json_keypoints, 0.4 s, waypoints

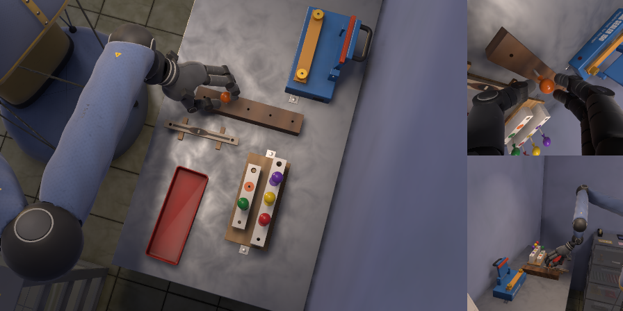R 611 168 881, 54 32 -78, 32 78 54, 29, tips 0 -27 176, 15 25 178, -15 25 178. Base. Camera 871 -126 2225, -11 14 -98, 81 59 -1
{"arm": {"points": [546.2, 129.2, 974.0, 603.1, 148.4, 867.2, 618.9, 186.8, 893.9], "thumb": [0.0, -26.7, 176.0], "index": [15.2, 24.7, 177.9], "middle": [-15.2, 25.5, 177.8]}, "base": [0.0, 0.0, 0.000]}

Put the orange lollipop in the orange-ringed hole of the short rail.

{"arm": {"points": [547.8, 130.1, 971.8, 608.6, 158.9, 871.7, 616.6, 178.6, 885.4], "thumb": [0.0, -19.8, 176.7], "index": [15.2, 16.3, 178.6], "middle": [-15.2, 16.9, 178.4]}, "base": [-0.1, -0.1, 0.000]}
